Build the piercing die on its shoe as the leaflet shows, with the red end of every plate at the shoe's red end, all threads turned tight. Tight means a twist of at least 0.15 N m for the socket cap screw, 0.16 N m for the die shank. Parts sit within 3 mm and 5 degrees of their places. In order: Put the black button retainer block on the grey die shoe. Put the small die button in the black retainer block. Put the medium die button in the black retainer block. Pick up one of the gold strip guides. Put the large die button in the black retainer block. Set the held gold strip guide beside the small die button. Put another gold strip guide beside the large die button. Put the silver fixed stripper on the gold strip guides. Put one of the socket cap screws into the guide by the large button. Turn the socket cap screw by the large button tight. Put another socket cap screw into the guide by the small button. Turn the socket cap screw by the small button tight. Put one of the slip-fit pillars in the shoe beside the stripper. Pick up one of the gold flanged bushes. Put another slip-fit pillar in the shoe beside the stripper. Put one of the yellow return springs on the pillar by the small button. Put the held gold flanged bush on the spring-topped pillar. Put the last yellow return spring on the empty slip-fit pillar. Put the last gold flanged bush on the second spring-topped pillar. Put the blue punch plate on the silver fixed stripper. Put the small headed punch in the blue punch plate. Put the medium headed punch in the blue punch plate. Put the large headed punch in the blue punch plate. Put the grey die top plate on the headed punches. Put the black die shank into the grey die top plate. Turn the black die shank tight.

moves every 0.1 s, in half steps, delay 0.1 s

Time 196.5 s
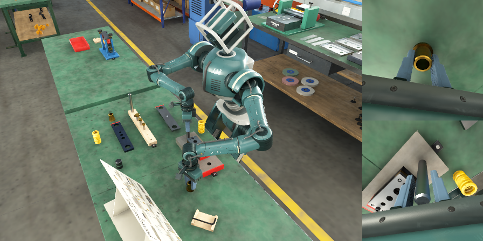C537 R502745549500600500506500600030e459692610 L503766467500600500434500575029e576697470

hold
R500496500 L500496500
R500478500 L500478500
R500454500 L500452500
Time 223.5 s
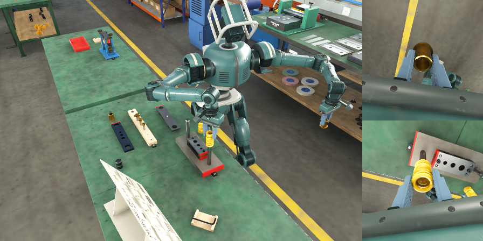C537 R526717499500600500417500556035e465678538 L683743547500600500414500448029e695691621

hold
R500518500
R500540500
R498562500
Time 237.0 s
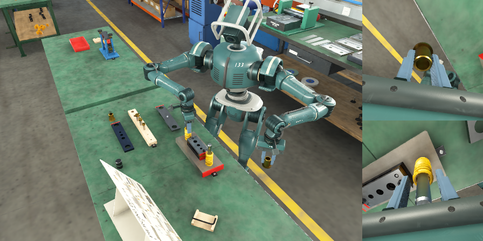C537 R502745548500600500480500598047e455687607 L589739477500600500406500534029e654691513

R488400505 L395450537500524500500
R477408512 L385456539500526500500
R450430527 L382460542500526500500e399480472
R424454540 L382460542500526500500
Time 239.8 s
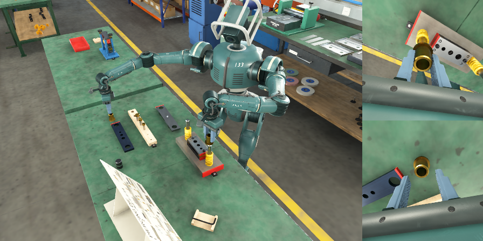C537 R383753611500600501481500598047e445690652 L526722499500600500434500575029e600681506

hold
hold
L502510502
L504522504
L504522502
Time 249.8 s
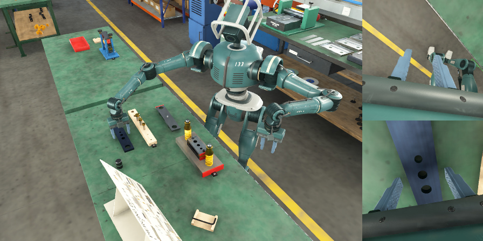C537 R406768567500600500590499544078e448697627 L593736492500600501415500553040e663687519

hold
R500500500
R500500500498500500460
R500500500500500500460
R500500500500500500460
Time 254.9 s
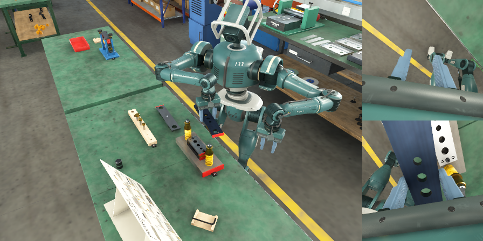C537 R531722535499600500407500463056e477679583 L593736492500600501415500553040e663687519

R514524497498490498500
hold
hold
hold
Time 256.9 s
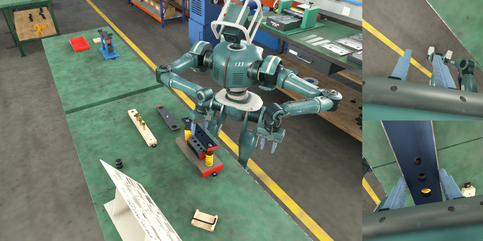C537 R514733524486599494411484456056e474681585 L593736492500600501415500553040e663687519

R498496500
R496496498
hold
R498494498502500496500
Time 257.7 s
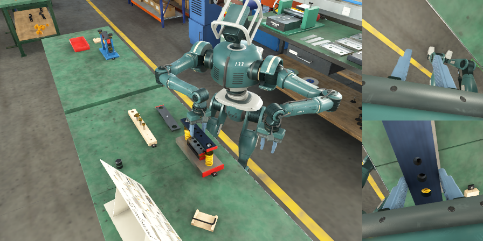C537 R513733524494600498411494456056e473682586 L593736492500600501415500553040e663687519

R502498502505500491500
R502506504
R502512504
R500514502
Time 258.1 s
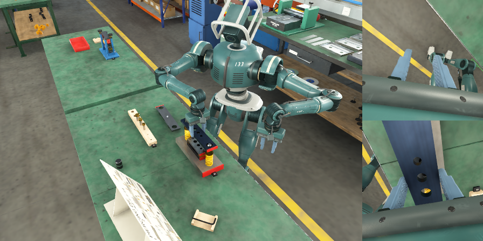C537 R514734524500600500410500455056e472684586 L593736492500600500415500553040e663687519

hold
hold
R500502502
R500502502502500500510
R500500502
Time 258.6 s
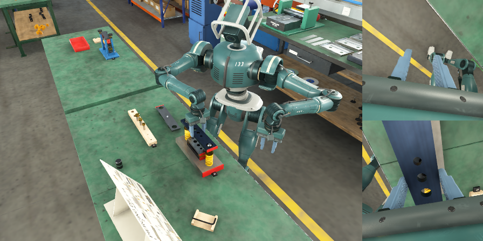C537 R514734524500600500410500456056e472684586 L593736492500600501415500553040e663687519

hold
hold
hold
R500492500
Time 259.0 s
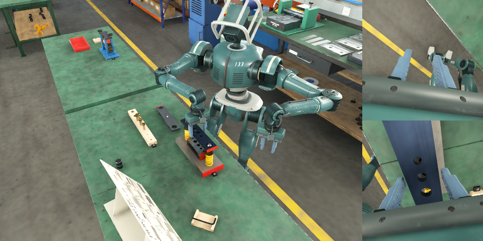C537 R514734524500600501410500456066e472684586 L593736492500600501415500553040e663687519

R502482500
R502478498498500500500
R500480498
R500488500
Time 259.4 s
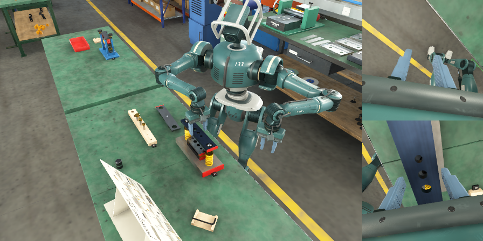C537 R514730524500600500410500455066e472683586 L593736492500600501415500553040e663687519

hold
hold
R500500500500500500474
hold
hold
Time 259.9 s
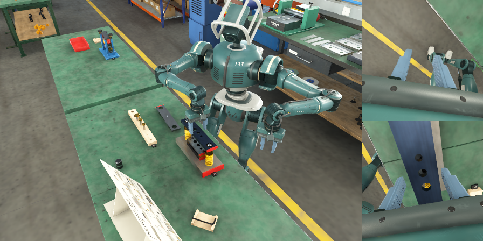C537 R514729524500600500410500456063e472682586 L593736492500600501415500553040e663687519

hold
hold
hold
R500506500
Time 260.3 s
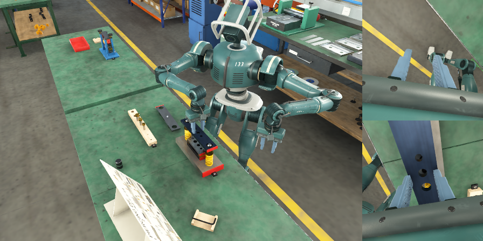C537 R514729524500600500410500456040e472682586 L593736492500600501415500553040e663687519

R500516500
R498522502
R498522502
R498530502
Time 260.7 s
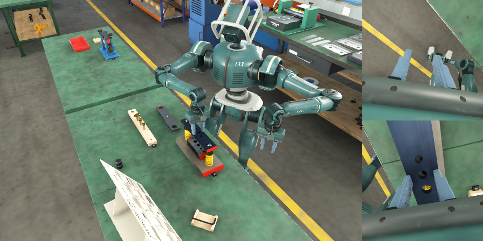C537 R514731524500600499410500455040e472683586 L593736492500600500415500553040e663687519

R498538502 L500500498500498500500
R498544502
R498546502 L500502498500500500500
R496550504
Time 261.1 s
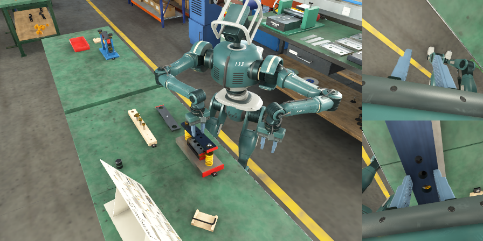C537 R514735524500600498410499456040e472685587 L594736492500600500415500553040e663687519

R496556504
R496558504
R497556506
R495552507
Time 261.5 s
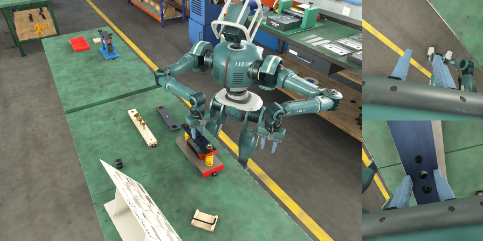C537 R514739524500600497410499456040e471687587 L594736493500600500415500553040e664687519

hold
hold
R495524507
R495502507
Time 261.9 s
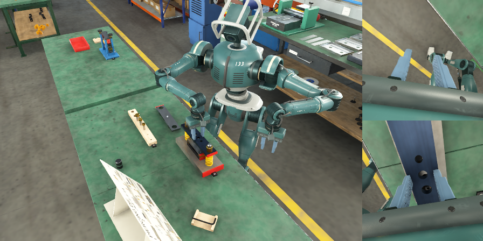C537 R514739524500600498410499455040e472687587 L594736492500600500415500553040e664687519

R493482509
R487460511502500500494
R466446523500500500500
R438446540
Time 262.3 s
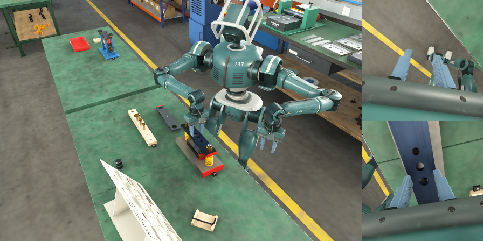C537 R510732527500600500410500456040e469683589 L594736492500600500415500553040e663687519

R413460557 L498500500
R398472568
R396484571
R394492571e447492596
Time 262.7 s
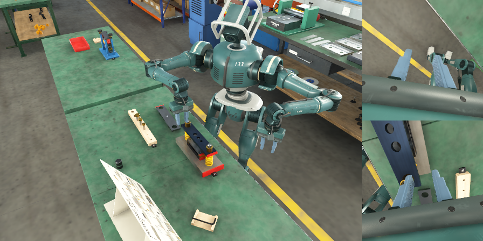C537 R489725541500600500410500456034e455681607 L593736492500600500415500553040e663687519

R396504569
R396512569
R394524569
R398532566
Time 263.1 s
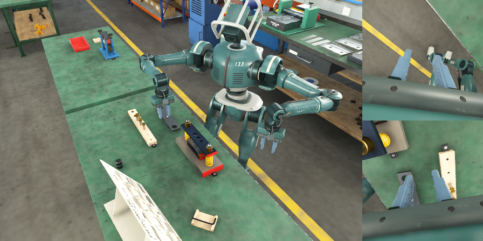C537 R468727555500600500410500456034e448681624 L593736492500600500415500553040e663687519

R400542564
R402548564
R415552557500500500500
R430554547
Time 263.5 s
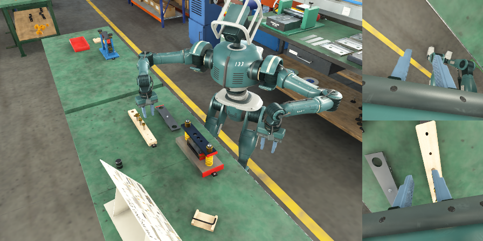C537 R444738571500600500411500455034e445687646 L593736492500600500415500553040e663687519

R453554531
R477546514
R492526505
hold
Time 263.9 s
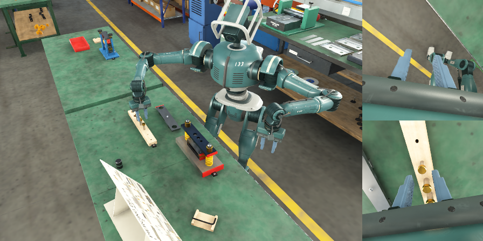C537 R438747575500600500411500455034e445689650 L593736492500600500415500553040e663687519

hold
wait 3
R502500498
hold
hold
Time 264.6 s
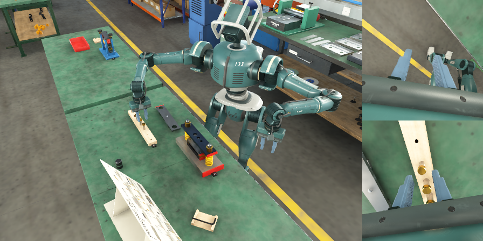C537 R438747575500600500411500455034e445689650 L593736492500600500415500553040e663687519

hold
R500516502
R502534502
R502538502
R500534500498500500466
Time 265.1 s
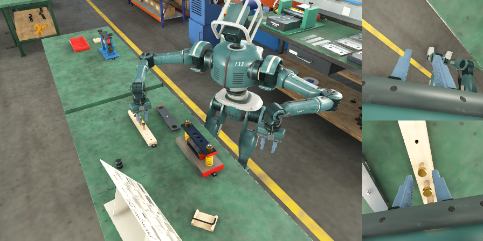C537 R438751575500600500411500455034e445691650 L593736492500600500415500553040e663687519

R500520500
hold
R500500500
hold
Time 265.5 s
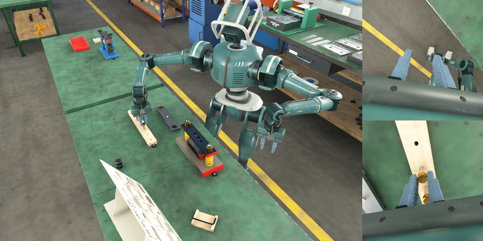C537 R438755575500600500411500455017e445692650 L593736492500600500415500553040e663687519

hold
R500496500
R500476500
R502454498e498476498
R517432488e497472492
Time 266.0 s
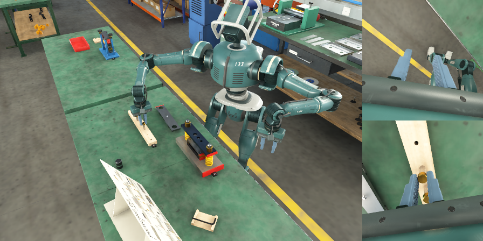C537 R438753575500600499411500455017e445692650 L593736492500600500415500553040e663687519

R536418474
R558422456502500500500
R577434442
R592446433
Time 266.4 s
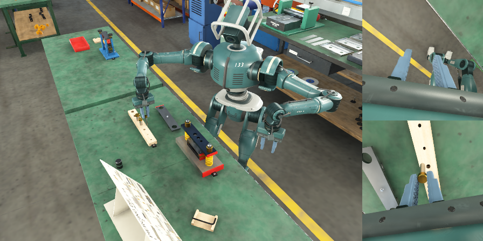C537 R446737570500600500410500456017e445686645 L593736492500600500415500553040e663688519

R597454428
R601460426
R603464425
R603464423
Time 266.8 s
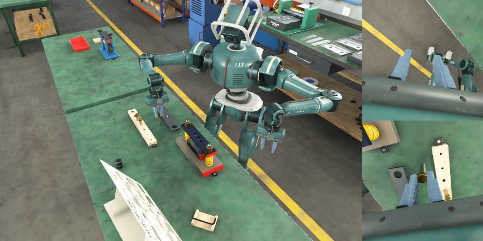C537 R467726554500600500410500456017e447682626 L593736492500600500415500553040e663688519

R601464426
R603464425
R601464426
R601470424
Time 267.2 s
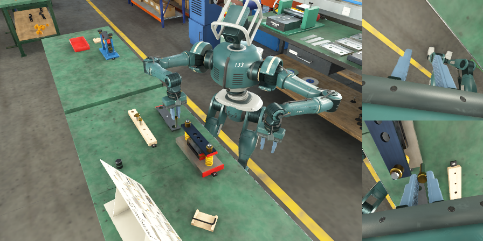C537 R492717535500600500410500456017e461676598 L593736492500600500415500553040e663688519

R601478424
R590496435
R573514447
R545532465
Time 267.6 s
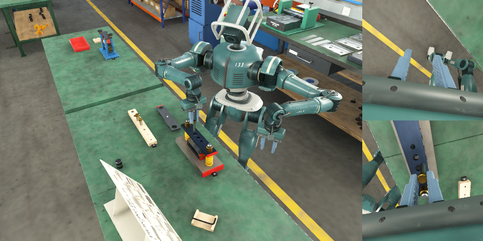C537 R513714520500600500410500456017e479674582 L593736492500600500415500553040e663688519

R519540484
R504528496
R498510500
hold
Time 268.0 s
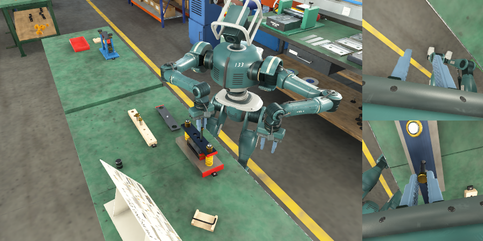C537 R518721516500600500410500456017e480677581 L593736492500600500415500553040e663688519

hold
hold
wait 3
R498512500
R498522500498500500500
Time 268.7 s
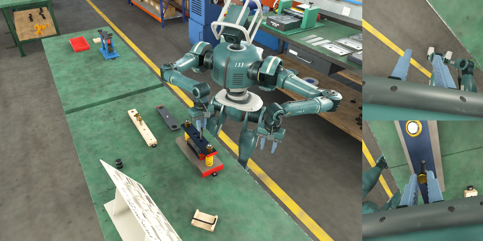C537 R517721516500600500410500456017e480677581 L593736492500600500415500553040e663688519

R500522500
R500516500
hold
hold
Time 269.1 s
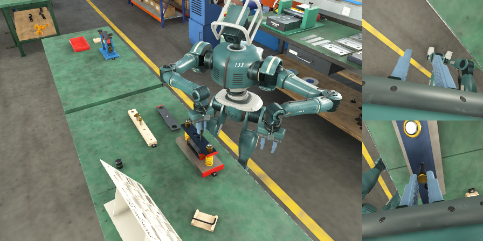C537 R517725516500600499410499456017e479679581 L593736492500600500415500553040e663688519

hold
R500516500
R500532498
R500544498
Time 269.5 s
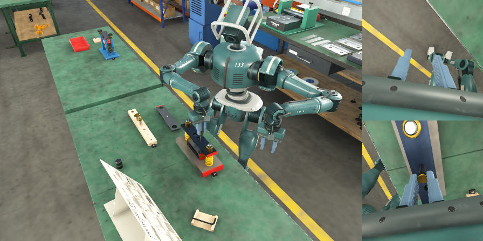C537 R517729516500600499410499456017e479681581 L593736492500600500415500553040e663688519

R500544500
R500536500
R500524500
R500518500
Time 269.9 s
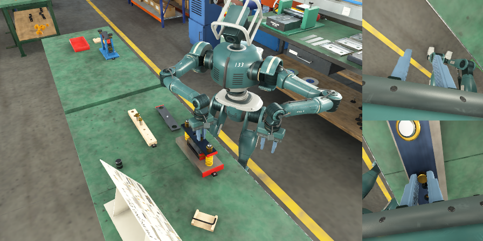C537 R517736516500600499410499456017e479684581 L593736492500600500415500553040e663688519

R500514500502500498500
R500510500
R500502500500500500500
hold
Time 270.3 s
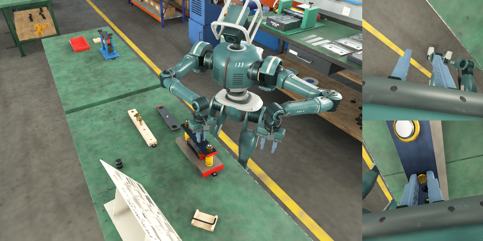C537 R517739516501600499410500456017e479686581 L593736492500600500415500553040e663688519

hold
R500502500500500500511
hold
hold
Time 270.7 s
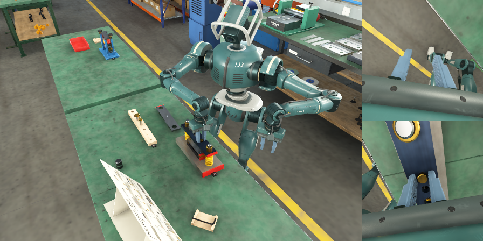C537 R517739516500600499410500456026e479686581 L593736492500600500415500553040e663688519

hold
R500488500
R500466500
R487446511500500500510
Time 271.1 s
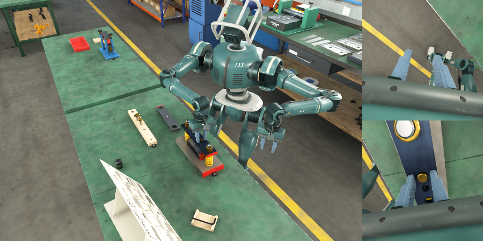C537 R517737516500600499410500456028e479686581 L593736492500600500415500553040e663688519

R465438530
R440448548
R422470564
R407494576
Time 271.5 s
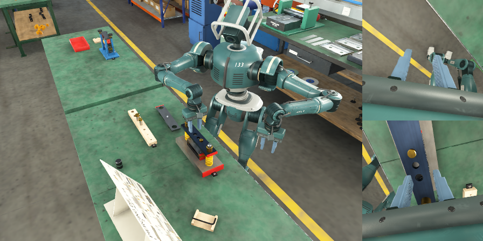C537 R508725524500600499410500456038e472680587 L593736492500600500415500553040e663688519

R403512580
R402522582e433508595
R403528580
R401534580
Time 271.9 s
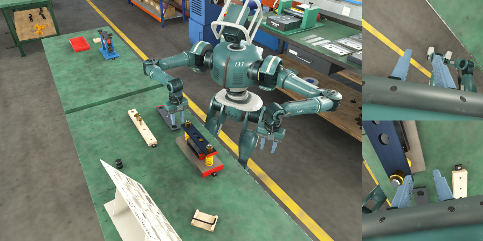C537 R484729544501600499410500456038e452682612 L593736492500600500415499553040e663687519

R401536580
R401534580
R403534580
R403534580
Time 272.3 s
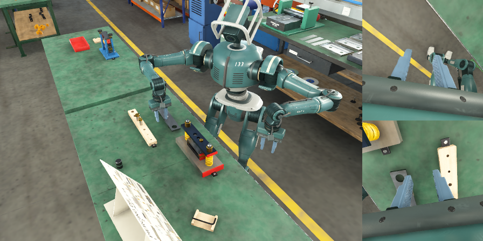C537 R464736560501600499410500456038e446685630 L593736492500600500415500553040e663687519

R403536580
R405534578
R407532576e505500574
R420528564e506494556
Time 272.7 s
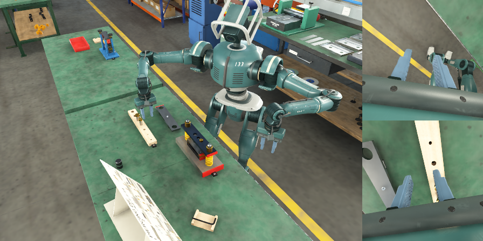C537 R443743578501600499410500455038e445688651 L593736492500600500415500553040e663687519

R442520546e506496536
R469510527e504502520
R487504511
hold
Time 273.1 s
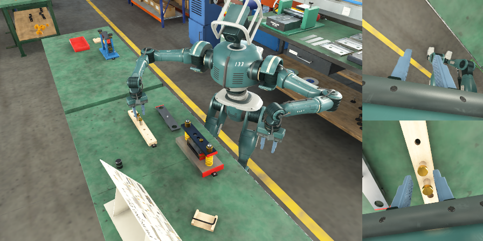C537 R432747587501600500410501455038e446687660 L593736492500600500415500553040e663687519

hold
hold
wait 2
R502500498
hold
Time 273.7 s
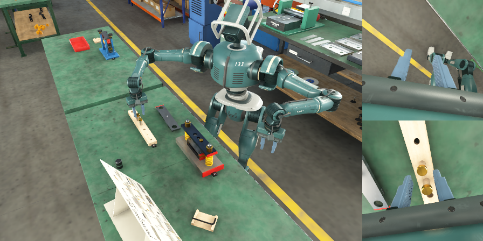C537 R432747587500600500410500456038e446688661 L593736492500600500415500553040e663687519

hold
hold
R500516502500500502500
R500532502
R500536502
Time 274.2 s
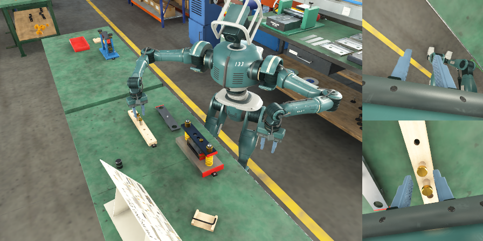C537 R432750587500600500410500455038e446688660 L593736492500600500415500553040e663687519

R500532502500500500462
R500518500
hold
hold
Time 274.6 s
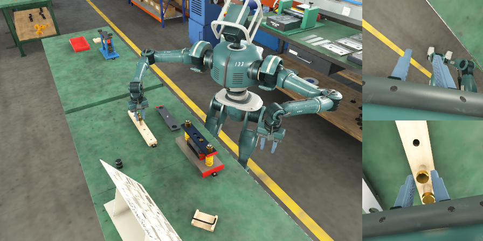C537 R432755587500600500410500455025e446690660 L593736492500600500415500553040e663687519

hold
R502500500
R502496500
R500480500
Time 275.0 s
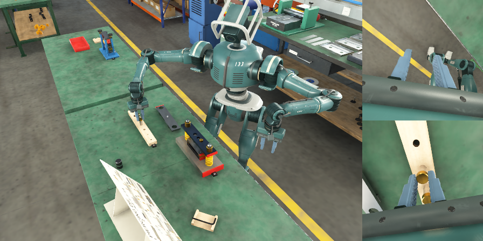C537 R433755587500600500410500455021e446690660 L593736492500600500415500553040e663687519

R502458498
R513434491
R528422479
R548426461
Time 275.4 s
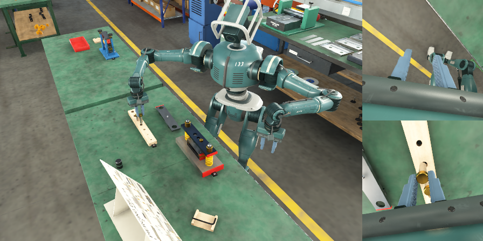C537 R435744586500600500410500456021e446688660 L593736492500600500415500553040e663687519

R567438447
R582446436
R590456431e498482420
R593462426e501482413
